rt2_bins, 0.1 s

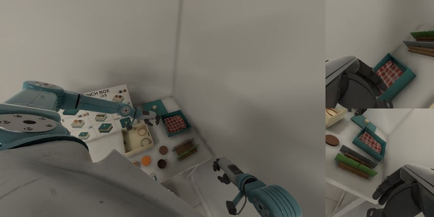R 330 -109 895, 0 0 -100, 79 61 0, 18, tips 15 30 124, 21 63 125, 4 63 125. L 411 297 860, 17 -15 -97, -72 65 -23, 19, tips 15 -30 125, 21 -64 125, 4 -64 125. Base. Head 32 48. Camera 110 42 1443, 56 36 -75, 53 -85 0

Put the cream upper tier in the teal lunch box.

0 128 128 128 128 128 128 207 128 128 128 128 128 128 128 128 128 121 133 127 126 127 129 205 128 128 128 128 128 128 128 128 128 128 128 128 128 128
